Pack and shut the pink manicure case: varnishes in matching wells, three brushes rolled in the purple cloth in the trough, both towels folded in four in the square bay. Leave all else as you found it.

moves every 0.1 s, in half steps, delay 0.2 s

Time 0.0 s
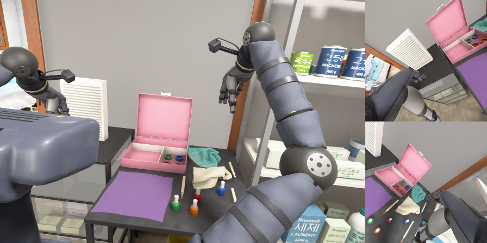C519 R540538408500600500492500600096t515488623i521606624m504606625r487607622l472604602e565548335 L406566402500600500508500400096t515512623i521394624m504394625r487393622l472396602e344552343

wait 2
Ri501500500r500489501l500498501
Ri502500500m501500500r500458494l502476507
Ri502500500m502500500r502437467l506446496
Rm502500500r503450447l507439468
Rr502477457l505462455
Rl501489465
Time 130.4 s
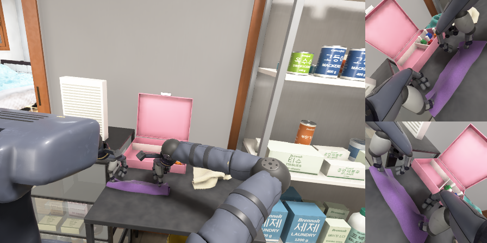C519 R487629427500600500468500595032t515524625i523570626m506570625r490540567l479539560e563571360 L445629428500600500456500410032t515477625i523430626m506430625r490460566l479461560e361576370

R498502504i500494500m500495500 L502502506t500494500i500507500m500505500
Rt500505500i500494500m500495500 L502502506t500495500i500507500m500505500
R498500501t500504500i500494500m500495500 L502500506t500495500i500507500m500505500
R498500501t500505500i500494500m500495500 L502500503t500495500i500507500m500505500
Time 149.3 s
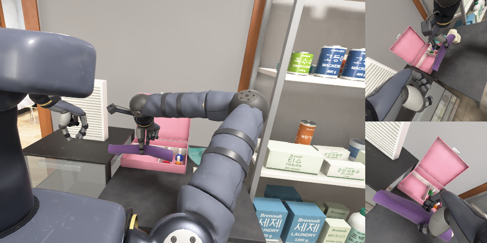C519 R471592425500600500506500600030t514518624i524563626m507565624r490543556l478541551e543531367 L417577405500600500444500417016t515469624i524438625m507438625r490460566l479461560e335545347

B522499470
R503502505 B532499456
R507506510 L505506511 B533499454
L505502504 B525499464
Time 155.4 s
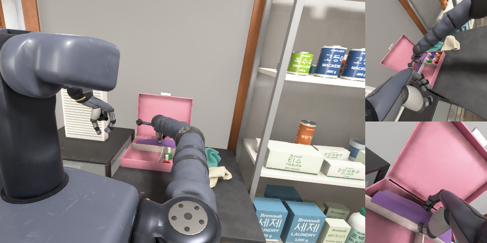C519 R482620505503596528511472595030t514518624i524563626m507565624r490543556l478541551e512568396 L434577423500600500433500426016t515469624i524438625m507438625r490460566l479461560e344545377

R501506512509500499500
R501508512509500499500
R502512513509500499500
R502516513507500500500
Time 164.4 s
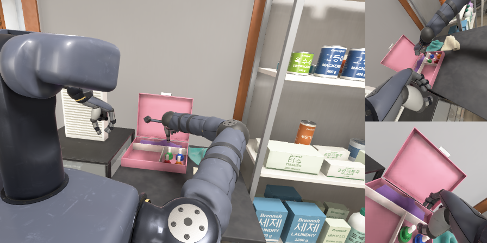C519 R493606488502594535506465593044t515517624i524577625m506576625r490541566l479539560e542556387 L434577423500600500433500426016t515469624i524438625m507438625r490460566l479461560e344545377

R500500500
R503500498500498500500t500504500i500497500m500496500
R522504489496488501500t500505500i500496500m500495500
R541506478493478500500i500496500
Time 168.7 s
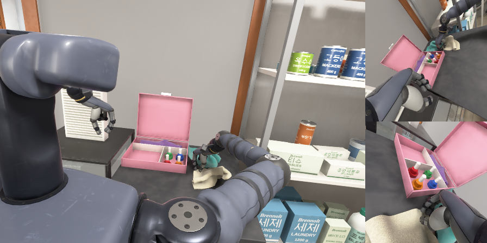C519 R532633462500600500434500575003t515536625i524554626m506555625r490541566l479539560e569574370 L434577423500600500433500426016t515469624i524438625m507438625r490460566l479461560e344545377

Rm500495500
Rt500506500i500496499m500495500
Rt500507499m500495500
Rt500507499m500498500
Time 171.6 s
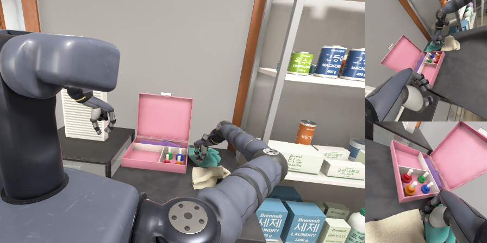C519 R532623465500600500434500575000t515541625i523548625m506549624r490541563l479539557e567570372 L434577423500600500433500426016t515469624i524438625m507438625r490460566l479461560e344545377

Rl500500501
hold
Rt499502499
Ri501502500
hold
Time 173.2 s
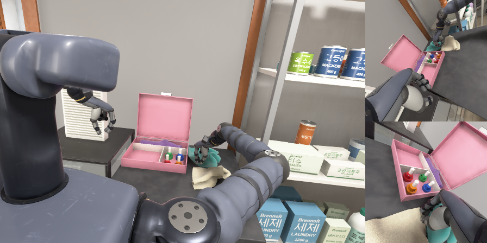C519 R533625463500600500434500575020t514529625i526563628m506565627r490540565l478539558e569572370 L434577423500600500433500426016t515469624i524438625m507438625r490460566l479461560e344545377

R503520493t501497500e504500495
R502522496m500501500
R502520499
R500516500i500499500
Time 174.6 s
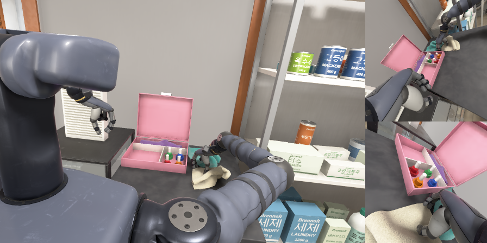C519 R534633461499600501434499575049t514514624i524578626m506578625r490540566l478539559e570574369 L434577423500600500433500426016t515469624i524438625m507438625r490460566l479461560e344545377

R502512499t500512500i500494500m500495500
Rt500504500i500496500m500496500
Rt500505500
Rt501507498i499495499m500497499
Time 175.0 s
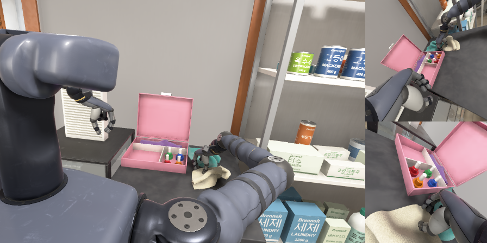C519 R533633461499600501434499575027t515525625i524566626m506567625r490540566l478539559e570574369 L434577423500600500433500426016t515469624i524438625m507438625r490460566l479461560e344545377

Rt502520494i498489497m500492497r500500497l501500498
Rt503526491i498486495m499489495
Rt502516495i499491497m499492497r500500497l501501497
Rt500504499i500497499m500498500r500500497
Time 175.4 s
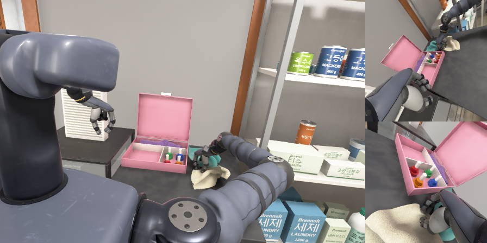C519 R533634461499600501434499575001t516541620i523556623m506558622r490540564l479539558e570574369 L434577423500600500433500426016t515469624i524438625m507438625r490460566l479461560e344545377

Rt500500501i500498500m501502502r500500497l500500498
Rt499497502i500499501m501503503r500500497l500500498
Rt499495502i500500501m500503502r500500497l500500498
Ri500499501m500502502r500501498l500501498
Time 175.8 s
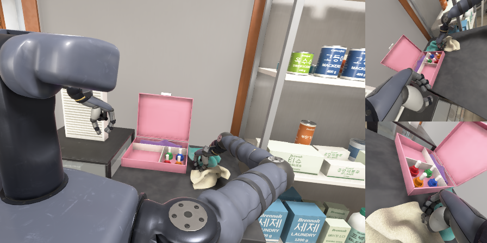C519 R533634461499600501434498575001t516541621i523556624m506556623r490540561l479540555e571574369 L434577423500600500433500426016t515469624i524438625m507438625r490460566l479461560e344545377

hold
Rt500496501i500500501r500501500l500500501
Rr500500502
R502508499t501505499i500497499m500498499l500499502
R502506499t502516495i499492497m500493497
R502504499t503525489i498487494m499489494r499501498l500501499
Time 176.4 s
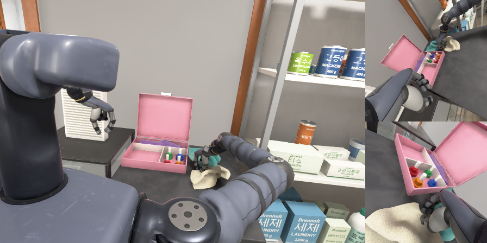C519 R533633461499600501434498575003t515537622i523555625m506557624r490541560l478540555e571574369 L434577423500600500433500426016t515469624i524438625m507438625r490460566l479461560e344545377

Rm499490496l501501498
Ri497487494r500501497l501501498
Rt502513494r500501498l500501498
Rt502514494i497489496m500494498r500501498
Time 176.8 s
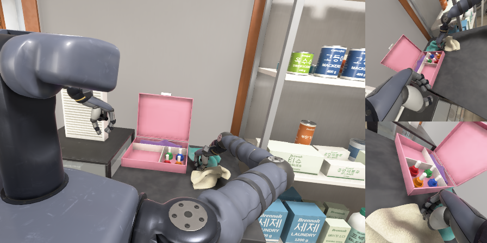C519 R533633461499600501434499575000t516549619i523552623m505549621r490542558l479541553e571574369 L434577423500600500433500426016t515469624i524438625m507438625r490460566l479461560e344545377

Rt503514493l500500498
Rt503514493i498487495m500494497r500501499l500500499
Rt503515492i498486494m500493496
hold
Rm500493497
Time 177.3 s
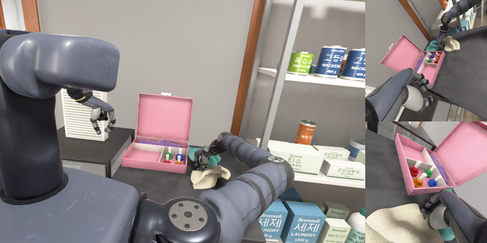C519 R533633461499600501434499575000t516550619i524552624m505548621r490543556l478542551e571574369 L434577423500600500433500426016t515469624i524438625m507438625r490460566l479461560e344545377

Rt502516492i495488495m499493497
hold
R500498500t502517492
R500492500i495487494m500493496
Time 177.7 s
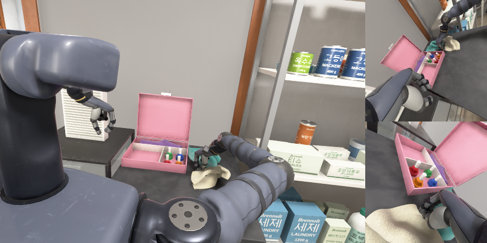C519 R533633461499600501434499575000t516550619i525551624m506547622r490543556l478542551e571574369 L434577423500600500433500426016t515469624i524438625m507438625r490460566l479461560e344545377

R501486502499500498500
R501480502t503517491i496486494
R500480503i497483493
R500482503
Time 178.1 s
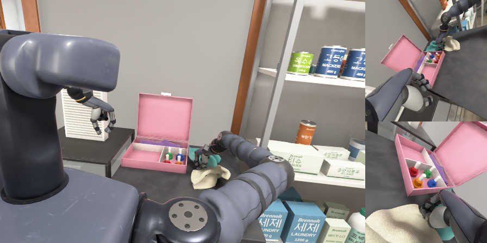C519 R534631461500600500434500575000t517550620i523554626m507547622r490543556l478542551e570573369 L434577423500600500433500426016t515469624i524438625m507438625r490460566l479461560e344545377

R499482506t501518490m498492496
R499482508
R499486508
R498492504i493488495
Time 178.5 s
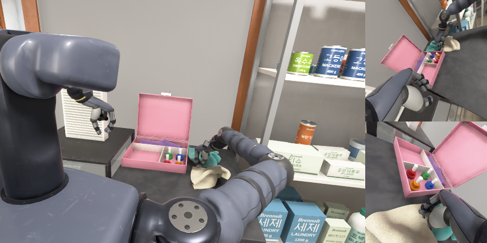C519 R534627462500600500434500575000t518550620i527549625m507547622r490543556l478542551e570572370 L434577423500600500433500426016t515469624i524438625m507438625r490460566l479461560e344545377

hold
R500500500t500512494i494491496m498496498r500501498l500501498
Rt498504498i495495498m499499500
R500500500500502500500t498499500i497498499m499502502
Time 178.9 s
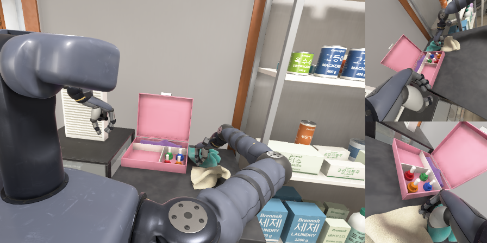C519 R533626463500600500434500575000t517550620i527549625m506546622r490543556l478542551e569571370 L434577423500600500433500426016t515469624i524438625m507438625r490460566l479461560e344545377

R497500500500514500500t499492502i500503501m500508503r500499501l500499501
R496500501500528500500t498477503i501518502m500517503r500497506l501499503
R493502500499534498500t497466503i500528501m500528504r500497510l501498507
R494502502499536498500t498469502i500522500m501529502l501498506
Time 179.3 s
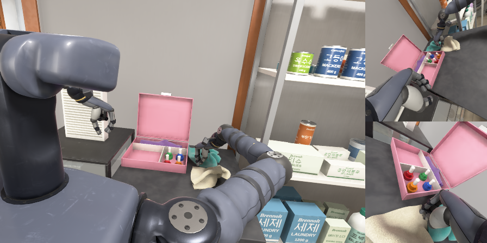C519 R533626463500600500440500580000t516548620i526552626m505549623r490543555l477542550e570570369 L434577423500600500433500426016t515469624i524438625m507438625r490460566l479461560e344545377

R494502502500536500500i499515498m501518500
R494502502500536500500i499506499r500500502l500500503
R496502501500536500500t501498500r500500502l500500502e493474505
R494502502497536500500i499501500
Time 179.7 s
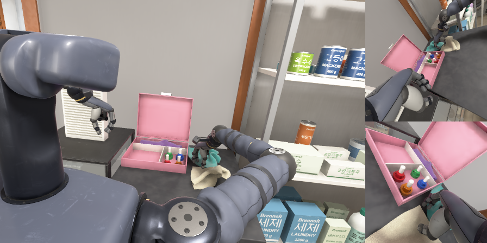C519 R532626464500600500463500593050t514514623i525579626m506580626r490541564l478540557e570566368 L434577423500600500433500426016t515469624i524438625m507438625r490460566l479461560e344545377

R494502502497536500500t501501501l500500501
R494504502500534500500
R496510501500530500500l501499501
R496516501500524500500
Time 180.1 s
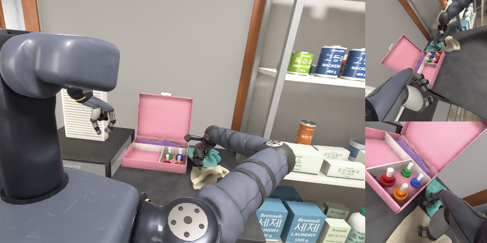C519 R531627464500600498489502599053t514513624i524581626m506581625r490541566l478540559e568562370 L434577423500600500433500426016t515469624i524438625m507438625r490460566l479461560e344545377

R494520499500516500500
R497520500500510500500
R500516500499506498500
R500512500
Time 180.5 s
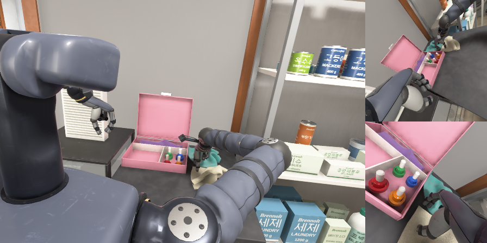C519 R530631464500600499505501600052t515514624i524581626m506581625r490541566l479539559e567563372 L434577423500600500433500426016t515469624i524438625m507438625r490460566l479461560e344545377

R500510500500500500500
R500508500e498498501
R500504500
hold
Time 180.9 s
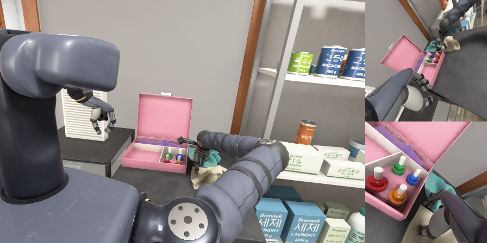C519 R530633464500600498507502600052t515513624i524581626m506581625r490541566l479539559e566563372 L434577423500600500433500426016t515469624i524438625m507438625r490460566l479461560e344545377

hold
Rt501507500i499492500m501492500
Rt501512500i499487500m501488500
Ri500487500m500488500
Rt500510500m500494500
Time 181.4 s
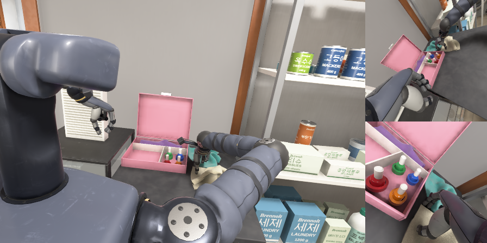C519 R530633464500600498507502600046t515516624i524576626m506577626r490541566l479539559e566563372 L434577423500600500433500426016t515469624i524438625m507438625r490460566l479461560e344545377

Rt500503500m500495500
Rt500504500
Rt500503499i499495499m500497499
Rt501513497i499491498m499494498r500500498l500500498
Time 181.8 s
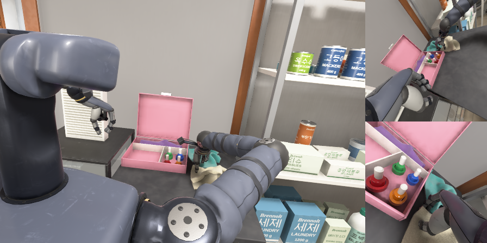C519 R530633464500600498507502600027t515525625i524566626m507567626r490541566l479539559e566563372 L434577423500600500433500426016t515469624i524438625m507438625r490460566l479461560e344545377

Rt502518495i499488497m499491497r500500497
Rt501512497i499493498m500494498l501500497
Rt500503500i500497500m500498500r500500497
Rt499499501i500499500m500501501r500500497l501501497
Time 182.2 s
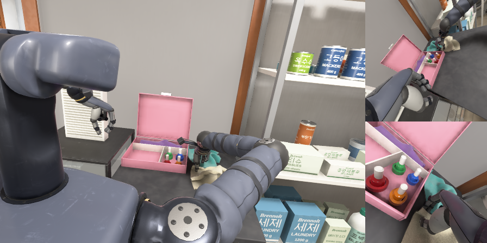C519 R530633464500600498507502600006t516537622i523557624m506559623r490540564l479539558e566563372 L434577423500600500433500426016t515469624i524438625m507438625r490460566l479461560e344545377

Rt499497501i500499500
Ri500499500r500500497
Rt499497501r499501498l499501499
Rt499497501r499501500l499500500
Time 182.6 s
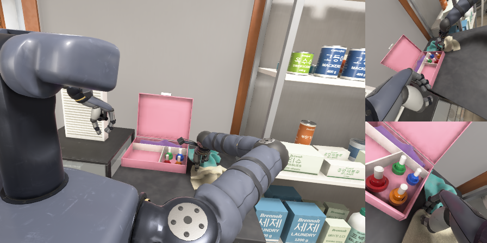C519 R530633464500600498506502600008t516536623i523557625m506560624r490540560l479540554e566563372 L434577423500600500433500426016t515469624i524438625m507438625r490460566l479461560e344545377

Rt500498501r500500502l500500502
Rt500505499i499497499m500497499
Rt501512496i499494498m500494498r500500499l501500500
Rt502515494i499492497m500492497r500500497l500501498
Rt501514495
Ri499492497r500501497l500501498
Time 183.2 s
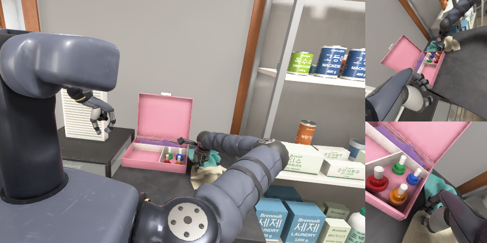C519 R530633464500600498507502600004t516537622i523555624m506557623r490541561l479540555e566563372 L434577423500600500433500426016t515469624i524438625m507438625r490460566l479461560e344545377

Rm500495498l500501498
Rt501514495m500494498
Rr500501498l500500498
Rt501516494i497490497m499493497
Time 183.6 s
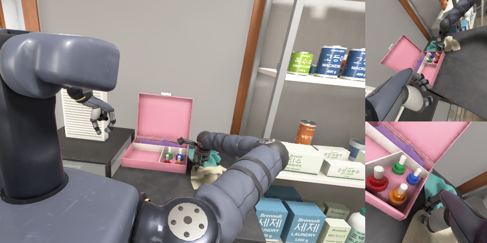C519 R530633464500600498507502600002t516538622i524555624m507556624r490542557l478542552e566563372 L434577423500600500433500426016t515469624i524438625m507438625r490460566l479461560e344545377

R500494500t501519492i497489496m499492496
R500488500t501520492i497488496m499491496r499501500
R500484500
R500480500
R498478501t502521491i498487495m499491496
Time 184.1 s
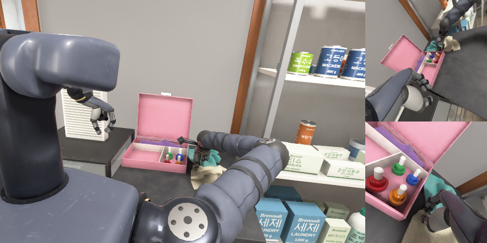C519 R530632464500600498506502600001t516538623i523554625m506555623r490543556l478541551e566562372 L434577423500600500433500426016t515469624i524438625m507438625r490460566l479461560e344545377

R500478503
R499478506
R501476509503500500500t502522491m500491496
R501474512
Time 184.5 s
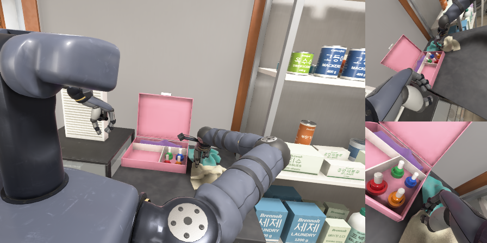C519 R530627465500600498507502600001t516538623i524554625m505554624r489543556l478541551e566561372 L434577423500600500433500426016t515469624i524438625m507438625r490460566l479461560e344545377

R501472512504500499500
R499472513504500499500i497487495m500490495
R500472514504500499500t502523491
R500472514504500499500e492486503
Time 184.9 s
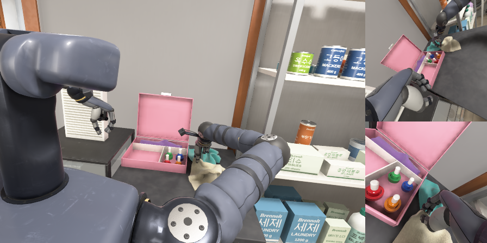C519 R530622467500600501506499600001t516538623i524554625m506554624r489543556l478541551e565559372 L434577423500600500433500426016t515469624i524438625m507438625r490460566l479461560e344545377

R501472512i496487494e494484499
R501472512503500500500t501524490i496486494m499489495
R501474512504500499500
R501484509i497485494
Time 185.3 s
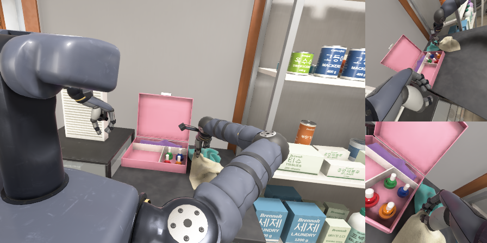C519 R530616470500600503507497600001t516538624i523554626m507554624r489543556l478541551e564557372 L434577423500600500433500426016t515469624i524438625m507438625r490460566l479461560e344545377

hold
hold
Rm498489494
hold
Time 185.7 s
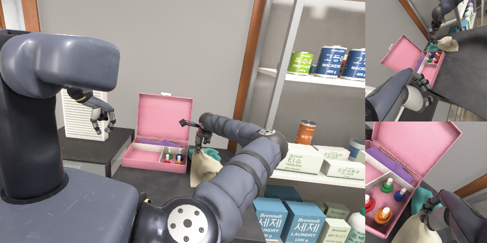C519 R530613472501600505506495600001t517538624i524553626m507554625r489543556l478541551e564556373 L434577423500600500433500426016t515469624i524438625m507438625r490460566l479461560e344545377

L503500500t500504500i500496500m500496500
L522508499500504500500t500512500i500487500m500488500
L544518501500510500500t500517500i500483500m500483500
R500500500 L570528502502516499500
L586534503502520499500
L591536504502522499500i500498500e563504544
